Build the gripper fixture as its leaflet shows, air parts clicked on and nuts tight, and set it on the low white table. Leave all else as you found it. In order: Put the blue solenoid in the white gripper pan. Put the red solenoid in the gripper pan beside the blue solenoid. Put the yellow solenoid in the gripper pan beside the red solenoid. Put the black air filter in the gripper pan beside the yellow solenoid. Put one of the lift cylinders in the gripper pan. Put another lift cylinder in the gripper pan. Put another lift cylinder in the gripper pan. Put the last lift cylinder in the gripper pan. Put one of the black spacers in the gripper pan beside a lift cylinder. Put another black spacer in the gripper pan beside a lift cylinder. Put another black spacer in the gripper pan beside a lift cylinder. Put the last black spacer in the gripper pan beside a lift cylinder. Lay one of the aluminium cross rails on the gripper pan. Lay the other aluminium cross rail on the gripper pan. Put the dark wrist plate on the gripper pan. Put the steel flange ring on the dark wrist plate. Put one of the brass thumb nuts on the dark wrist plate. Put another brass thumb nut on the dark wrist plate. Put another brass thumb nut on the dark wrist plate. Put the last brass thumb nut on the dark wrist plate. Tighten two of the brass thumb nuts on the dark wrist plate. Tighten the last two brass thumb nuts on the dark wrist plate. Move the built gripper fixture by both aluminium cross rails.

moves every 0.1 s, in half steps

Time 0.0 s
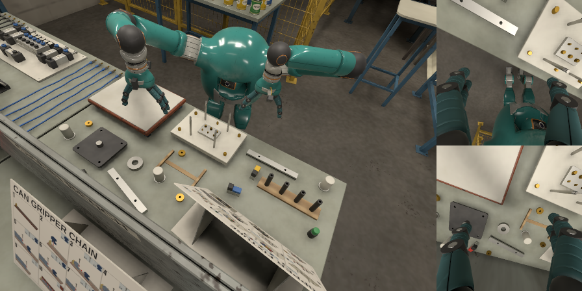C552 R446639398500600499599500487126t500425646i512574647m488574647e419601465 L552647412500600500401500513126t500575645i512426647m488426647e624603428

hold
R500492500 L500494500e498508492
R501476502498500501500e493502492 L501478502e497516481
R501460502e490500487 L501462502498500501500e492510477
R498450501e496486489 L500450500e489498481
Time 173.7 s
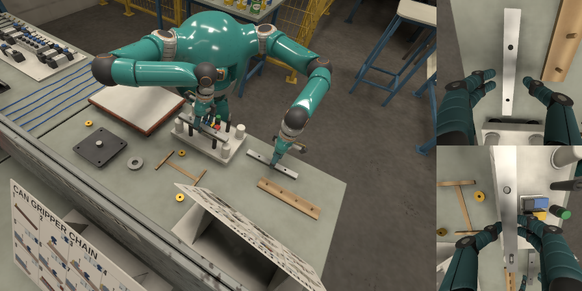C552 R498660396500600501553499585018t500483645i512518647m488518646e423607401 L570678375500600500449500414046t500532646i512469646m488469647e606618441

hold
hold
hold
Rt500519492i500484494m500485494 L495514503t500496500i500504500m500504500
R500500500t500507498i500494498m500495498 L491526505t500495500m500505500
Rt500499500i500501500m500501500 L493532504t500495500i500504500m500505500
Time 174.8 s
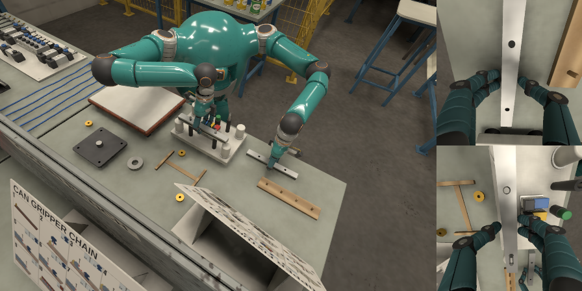C552 R498660396501600501553499585029t500477646i512523647m488523647e423607401 L568686376500600500450500414031t500524645i512476646m488477646e606622441

Rt500497500 L500500500m500498500
hold
R500498500t500497500i500503500m500503500 Lt500496500i500503500m500504500
R500484500 Lt500488500i500511500m500511500
R497464499 L500500500500502500500m500511500
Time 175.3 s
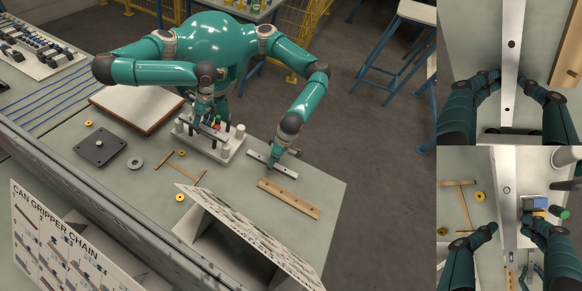C552 R498658396500600501553499585039t500471646i512528647m488527647e423607401 L568686376500600500449500414023t500520646i512480646m488481647e606622441

R487442498500498500500 Lt500490500i500511500m500510500
R473432497500494500500 Lt500494497i500503498m500505498
R437446494500492500500 Lt500484492i500510495m500512494
R404470492500492500500 Lt500476487i500516492m500518491
R387500490501492502500 Lt500477488
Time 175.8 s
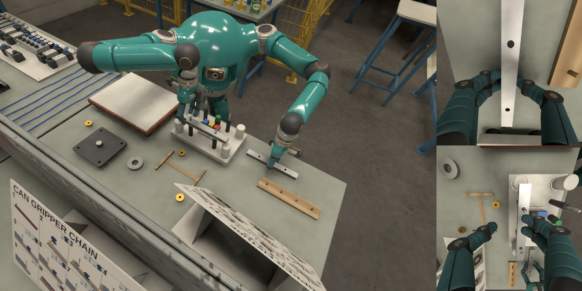C552 R481645394501600500548499588040t500471646i512528647m488528647e411602408 L568686376500600500449500414018t500517645i512482646m488482646e606622441

R384520489501492502500 Lt500476488i500519493m500520492
R384528489500492500500
R387530490500492500500 L502496499t500477489
R385530491500492500500 L502484499
R386530488500492500500 L500466500
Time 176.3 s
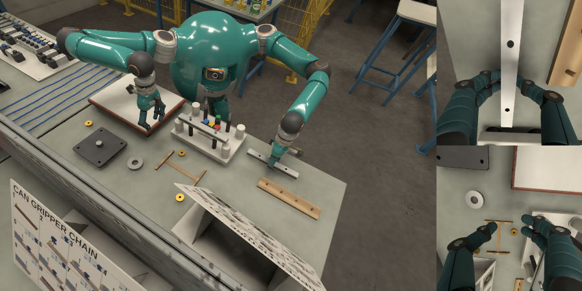C552 R449653391501600500541500591040t500471646i512528647m488528647e387603429 L569684376500600500449500414018t500517645i512482646m488482646e606621441

R386530488500492500500 L498444501
R384530489500492500500 L497428499
R384530489500492500500 L487412501
R387530490500492500500e479492562 L472402504
R394528490500492500500 L443406509
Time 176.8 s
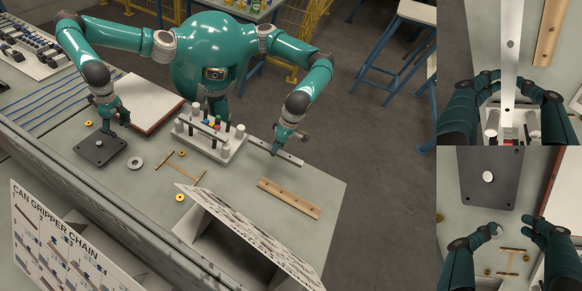C552 R417661387501600500534500594040t500471646i512528647m488528647e378600450 L564662377500600500449499414018t500517645i512482646m488482646e604611441

R400528489498492501500 L413422512
R415532490498494501500 L392446516
R432532492498496501500 L382464522e437472480
R456532495501496502500 L385474536500502500500e444474485
R474530498 L391474556e458474494
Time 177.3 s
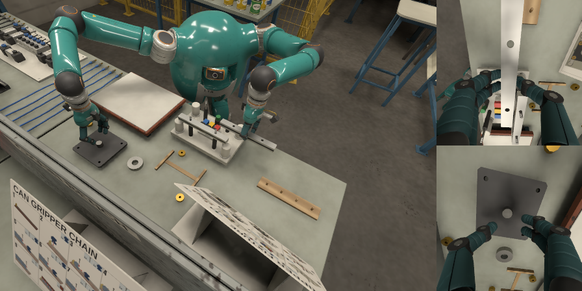C552 R398670385500600500529500596040t500471646i512528647m488528647e377599456 L534649384500600500448500415018t500517645i512482646m488482646e589602436

R490522499498498501500 L410476577
R498514501 L424474595
L442476598
L455482596
L463488587
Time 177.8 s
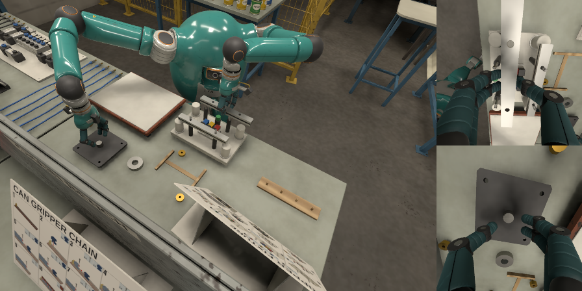C552 R397673385500600500528501596040t500471646i512528647m488528647e377599456 L516644409500600499448499415018t500517645i512482646m488482646e585596437

L470496574
L479508553
L488520532
L494520515
L499512503
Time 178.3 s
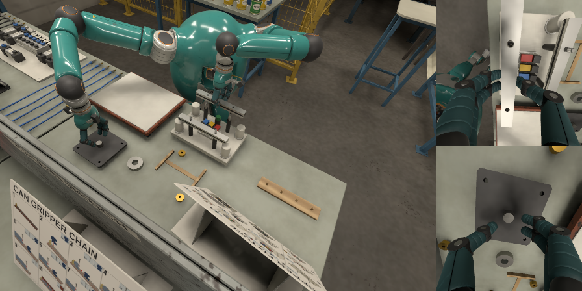C552 R397673385500600500528501596040t500471646i512528647m488528647e377599456 L512647419500600500448500415018t500517645i512482646m488482646e585595437

hold
L500502500500502500500
hold
hold
L493500499503500498500
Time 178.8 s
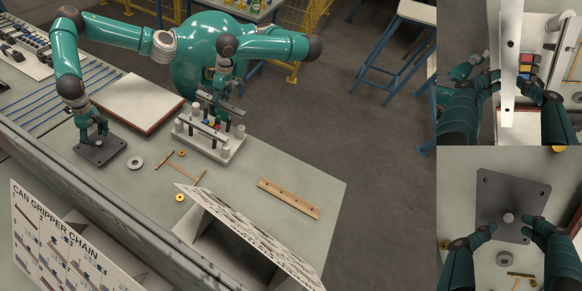C552 R397673385500600499528501596040t500471646i512528647m488528647e377599456 L512648419500600500447500415018t500517645i512482646m488482646e585595436

L489502501504502495500
L491504500
L496504500
R500500500 L500502500
hold
hold
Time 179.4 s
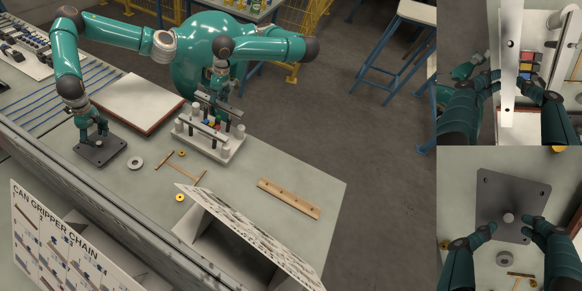C552 R397673385500600499529501596040t500471646i512528647m488528647e377599456 L510649420502600502446503416018t500517645i512482646m488482646e582596435

hold
L503498501
L504498503500498500500
L503500501
L500504500
hold
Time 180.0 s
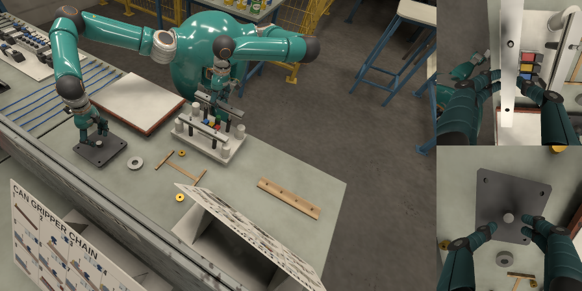C552 R397673385500600499529501596040t500471646i512528647m488528647e377599456 L511649420502600502447503415018t500517645i512482646m488482646e583596436

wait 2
L500500500
L500502500
L498506501
L498508501
L500508500
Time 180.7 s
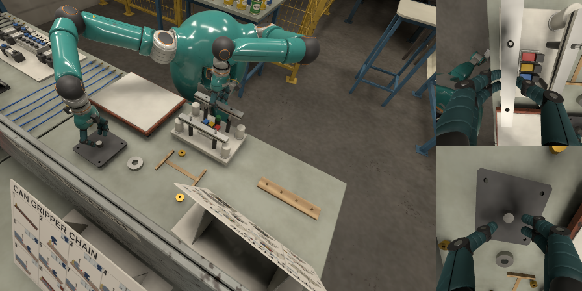C552 R397673385500600499528501596040t500471646i512528647m488528647e377599456 L510651420502600502447503415018t500517645i512482646m488482646e582597435

L500508500
L500508500
L500510500
L500510500
L500508500
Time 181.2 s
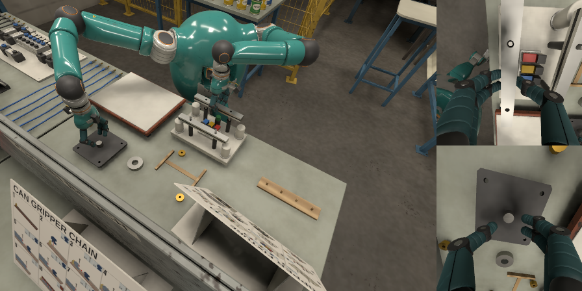C552 R397673385500600499528501596040t500471646i512528647m488528647e377599456 L511653420502600502447503415018t500517645i512482646m488482646e583598435

L500506500
hold
hold
hold
L501518502
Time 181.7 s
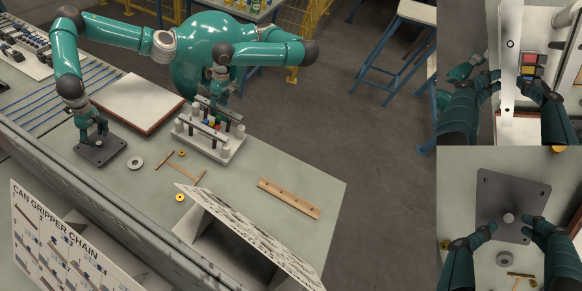C552 R397673385500600499529501596040t500471646i512528647m488528647e377599456 L510655420502600502447502415018t500517645i512482646m488482646e583599435

L501534502
L500530500
L500516500
Lt500478490i500520492m500521492
hold
hold
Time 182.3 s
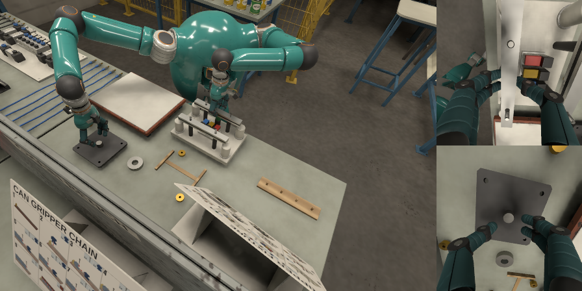C552 R397673385500600499529501596040t500471646i512528647m488528647e377599456 L511660420502600502447502415018t500517645i512482646m488482646e583602434

R497506499500510500500t500502500i500498500m500499500 L500502500t500488496i500510497m500511497
R495510498500522500500t500508498i500493499m500494499 Lt500499500i500500501m500499500
R494516497500530500500t500504500i500496500m500496500 Lt500501500i500498500m500498500
R494520497502532499500t500507498i500494498m500495499 Lt500502500i500497500m500497500
R496524497502524499500t500514496i500489497m500489497 Lt500503499i500497499m500497499
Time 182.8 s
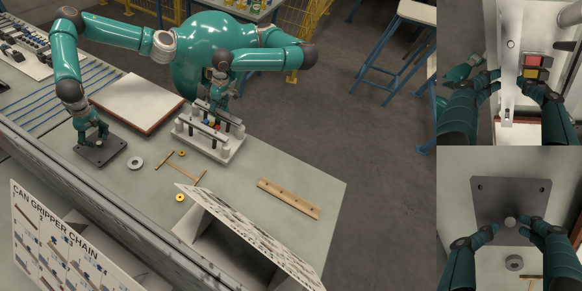C552 R396676385500600500547500588031t500476645i512524647m488524646e377599455 L511660420502600502447502415022t500519645i512480647m488480647e583602434

R500526500500514500500t500503500i500497500m500498500 Lt500506500i500494500m500495500
R500522500t500496501i500502501m500502501 Lt500507500i500496500
R500514500t500491503m500505502
Ri500504501 Li500499500
R500502500 Lt500501500m500499500
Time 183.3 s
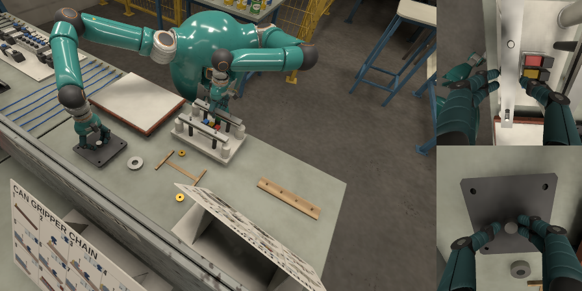C552 R396681384500600500553500585029t500477645i512523647m488523647e377600454 L511660420502600502447502415034t500527645i512475646m488475646e583602434

Ri500501500
hold
Rt500504500i500496500m500496500 L500498500t500504500i500495500m500495500
R498502501t500505500i500495500m500495500 L500482500t500505500i500494500m500494500
Rm500495500 L503462498
Rt500505500i500495500m500495500 L521444493498500501500
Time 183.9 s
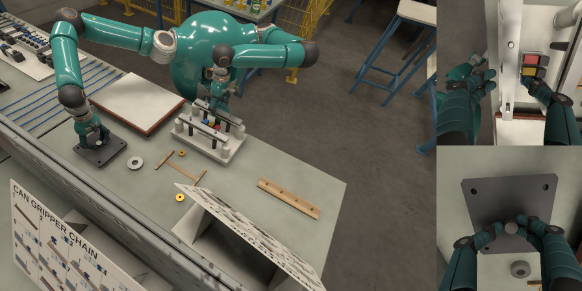C552 R396681384500600500553500585021t500481645i512519647m488519647e377600454 L511655420502600501447502415044t500531645i512470646m488470647e583600434

Rt500505500i500495500m500495500 L543434490e535466522
Ri500495500m500499500e498504501 L574432484e557468533
Rt500501500i500499500m500499500 L596436479e571478538
Rt500509496i500493497m500491497 L610446476500500500500e579490543
Rt500518492i500486494m500484494 L613448472
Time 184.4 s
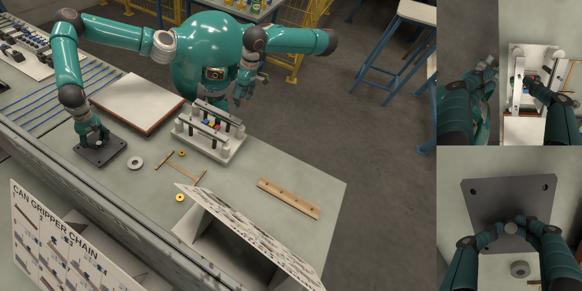C552 R396681385500600500553500585016t500484645i512516647m488517647e377600454 L535637414501600500447501415046t500532645i512469646m488469647e600593444

Rt500522489i500482492m500481492 L613454474500500500500
R500500500t500523488i500481492m500480492 L613452474e559484552
R500488500 L610454476e549474555
R503474501t500520490i500484493m500483493 L600458479e537474550
R516460507t500521489i500483493m500482492 L586464482e526476543
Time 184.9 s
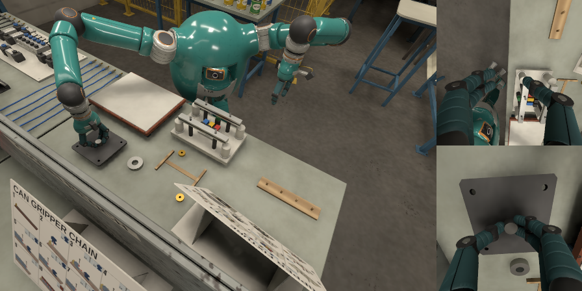C552 R396678385500600500553500585014t500485645i512515646m488516646e377600455 L565625408500600500447500415046t500532645i512469646m488469647e615589458

R533448518t500522489m500481492 L572470485498500501500
R548440528 L558476489
R558440534 L544484492e506488515
R563442536 L528490493e501484513
R562444534500500500500 L514494497e498486508
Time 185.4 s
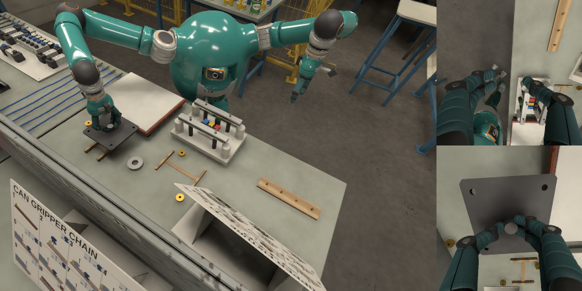C552 R411663393500600500553500585014t500485645i512515646m488516646e376598460 L577620405499600500447500415046t500532645i512469646m488469647e618585464

R554450532 Le498496501
R547456527 L500498500
R537466521
R529474516 L500500500
R519484510
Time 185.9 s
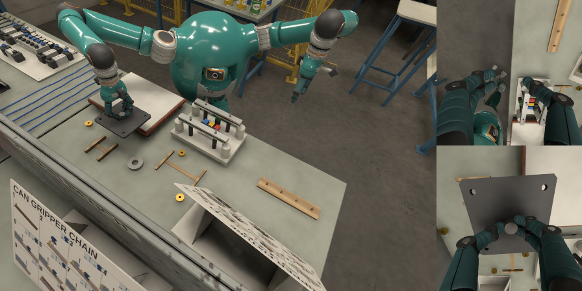C552 R422653399500600500553500585014t500485645i512515646m488516646e376598460 L577620405500600500447499415046t500532645i512469646m488469647e618585464

R510490506
hold
hold
hold
R500496500 B500500497
B502501489
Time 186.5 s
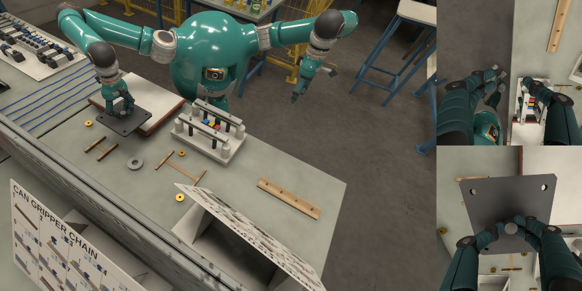C552 R422653400500600500553500585014t500485645i512515646m488516646e376598460 L576620405500600500446499416046t500532645i512469646m488469647e618585464

B504502477
B506503464
B508504453
B510505444
B511505437
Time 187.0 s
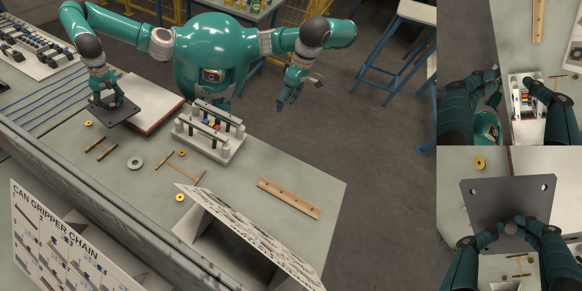C552 R407653412500600500567500575014t500485645i512515646m488516646e373598476 L561620390500600500433499426046t500532645i512469646m488469647e612585444

B512506430
B512506426
B513506424
B513506424
B513506426
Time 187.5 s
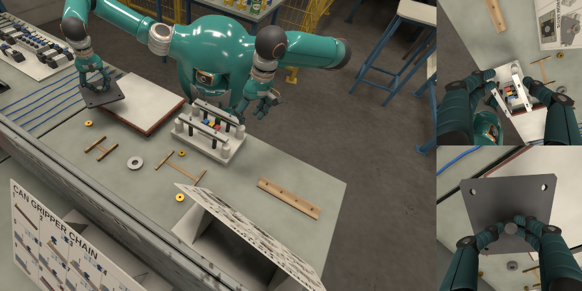C552 R388653436500600500585500553014t500485645i512515646m488516646e373598507 L529620372500600500415500448046t500532645i512469646m488469647e594585410

B512505430
R500498500501500502500 B510505437
B509504445
B508504454
B506503465
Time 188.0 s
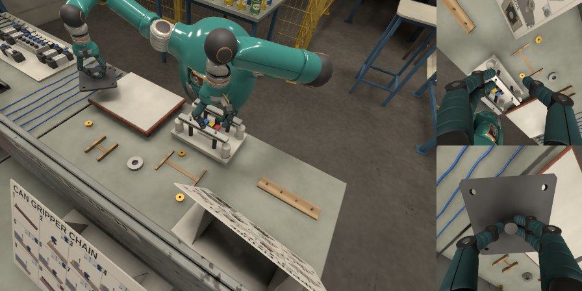C552 R378653458500600500594500533014t500485645i512515646m488516646e379598532 L503620365500600500406500467046t500532645i512469646m488469647e573585387

B504502477
B502501489
R501496502
hold
hold
